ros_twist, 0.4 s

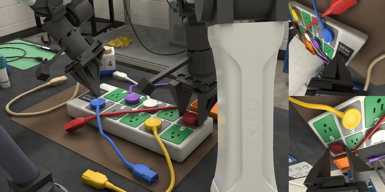R 332 -70 54, 16 -2 -99, 19 98 1, 49. L 309 179 50, 26 -55 -80, 0 82 -57, 0. Camera -189 -368 419, 69 55 -47, 61 -79 -4

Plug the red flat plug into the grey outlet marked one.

right_twist: {linear: {x: 0.000, y: 0.001, z: 0.030}, angular: {x: -0.01, y: 0.01, z: -0.01}}
right_gripper: {position: 0.049}
left_twist: {linear: {x: -0.002, y: 0.000, z: 0.003}, angular: {x: -0.01, y: 0.01, z: 0.00}}
left_gripper: {position: 0.000}
